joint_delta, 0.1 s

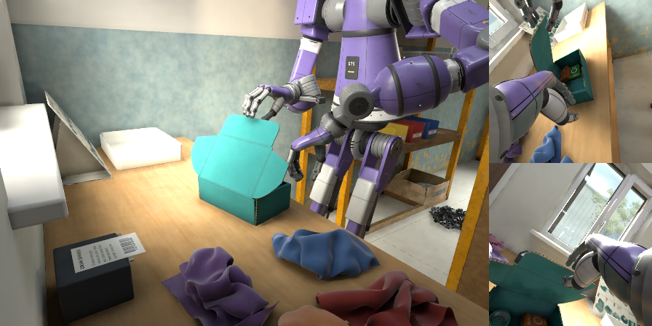R joints 18 13 -54 115 -53 -62 64, 439 18 991, 69 3 -72, 72 3 69, 23, tips 15 28 124, 21 65 125, 4 66 125, -13 66 121. L joints 52 59 -73 103 72 -38 -19, 390 182 866, -2 3 -100, -54 84 4, 17, tips 15 -31 125, 21 -63 125, 4 -63 125, -12 -63 122. Torso joints 528. Base. Camera 932 722 1155, -51 -79 -33, -84 54 2

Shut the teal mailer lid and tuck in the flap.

Rt500500500i500500500r500500500 L499468497468574524377503t500502500i500498500m500498500r500499500 B500500500
